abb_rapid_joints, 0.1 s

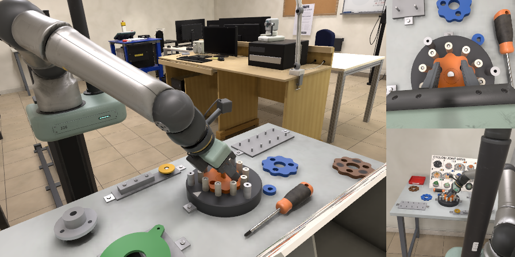R joints 16 68 47 72 -11 45 -78, 674 228 51, 0 58 -82, 100 -1 0, 40. Torso joints 571. Base. Camera 1055 -118 389, -76 51 -40, 58 81 -6
MoveAbsJ [15.9,68.1,46.8,72.1,-10.6,45.3,-77.9], vmax, fine, tool0;
g_MoveTo 39.7;
Set_torso [571.3];
Set_base [0.0,0.0,0.0];

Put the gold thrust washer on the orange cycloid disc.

MoveAbsJ [16.1,66.5,47.2,72.4,-10.2,46.3,-77.3], vmax, fine, tool0;
Set_base [-0.1,0.0,0.0];
